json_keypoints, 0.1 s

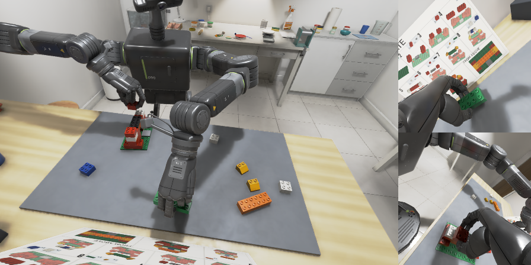R 379 -60 122, 0 0 -100, 9 100 0, 27, tips 15 25 124, 23 67 125, 6 67 125, -10 42 56, -22 42 51. L 731 127 72, 0 1 -100, -97 23 0, 27, tips 15 -26 124, 24 -67 125, 6 -68 125, -10 -42 56, -22 -42 51. Base. Camera 965 172 525, -74 3 -68, -1 100 5
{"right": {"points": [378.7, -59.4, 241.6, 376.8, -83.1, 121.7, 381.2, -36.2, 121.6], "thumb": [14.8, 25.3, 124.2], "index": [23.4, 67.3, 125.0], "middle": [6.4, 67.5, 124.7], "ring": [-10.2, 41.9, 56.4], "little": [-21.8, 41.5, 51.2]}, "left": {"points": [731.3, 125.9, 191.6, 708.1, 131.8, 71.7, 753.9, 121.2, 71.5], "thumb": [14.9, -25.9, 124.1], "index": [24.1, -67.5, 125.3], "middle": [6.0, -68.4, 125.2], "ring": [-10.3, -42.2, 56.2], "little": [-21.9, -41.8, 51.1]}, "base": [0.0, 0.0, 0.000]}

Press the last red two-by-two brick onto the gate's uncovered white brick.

{"right": {"points": [369.7, -44.7, 226.6, 370.1, -60.9, 106.7, 369.7, -28.9, 106.6], "thumb": [15.9, 39.3, 120.2], "index": [22.6, 61.1, 123.3], "middle": [6.2, 62.3, 122.8], "ring": [-10.1, 43.2, 55.7], "little": [-21.4, 41.6, 51.2]}, "left": {"points": [731.0, 126.1, 191.9, 715.3, 130.3, 72.0, 746.3, 123.1, 71.9], "thumb": [16.9, -38.9, 121.1], "index": [23.1, -59.6, 123.4], "middle": [5.6, -63.2, 123.8], "ring": [-10.0, -43.5, 55.6], "little": [-21.4, -41.7, 51.4]}, "base": [0.1, 0.0, 0.000]}
